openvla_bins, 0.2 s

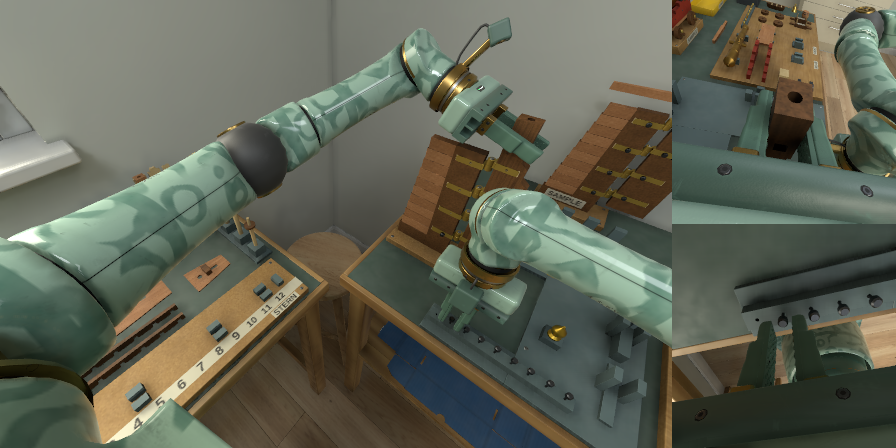R 192 155 471, -7 75 66, 76 47 -46, 16. L 270 -103 391, 71 67 -21, -66 54 -53, 22. Base. Camera 483, 0 -70 -71

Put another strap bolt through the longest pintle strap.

128 128 128 128 128 128 0 128 128 128 128 128 128 46 128 128 128
